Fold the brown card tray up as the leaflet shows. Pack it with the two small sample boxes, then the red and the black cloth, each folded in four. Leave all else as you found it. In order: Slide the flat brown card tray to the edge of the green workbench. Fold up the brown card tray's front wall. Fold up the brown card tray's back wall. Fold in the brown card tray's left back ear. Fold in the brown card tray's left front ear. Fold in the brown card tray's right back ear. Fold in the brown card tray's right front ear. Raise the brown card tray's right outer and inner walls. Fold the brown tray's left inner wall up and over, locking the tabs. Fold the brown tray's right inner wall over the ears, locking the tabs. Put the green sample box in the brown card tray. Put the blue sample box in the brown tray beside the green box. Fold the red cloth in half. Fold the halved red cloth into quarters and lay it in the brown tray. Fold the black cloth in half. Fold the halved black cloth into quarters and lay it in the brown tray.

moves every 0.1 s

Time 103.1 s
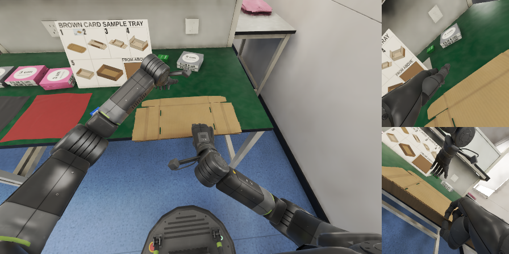C554 R509623328496589545490455589000t519540605i520554607m506545563r490543556l478542551e580625256 L475614379498600499510499401000t565404580i523419605m505415612r487420607l468431592e431584295 E494546

R500500498502500500500 L500499504500501498500l500501499
R500501497503500501500 L501500508500503496500
R500501496503500501500 L502501513501505494500
R500501496503500500500 L503503515501507494500e502494503
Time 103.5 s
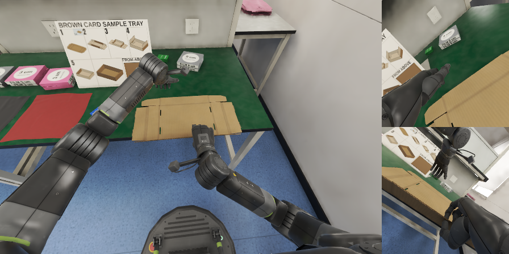C554 R509624328495588547491452587000t519540605i520554607m506545563r490543556l478542551e581625254 L476614383503600498507498400000t565404580i523420605m505416612r487422606l468432591e432583295 E494546

R500501496504500500500 L503504515501508493500
R500501497504500500500 L502505514501508493500
R500502497503500500500 L502507510501508492500
R500502497503500500500 L502508507501507492500
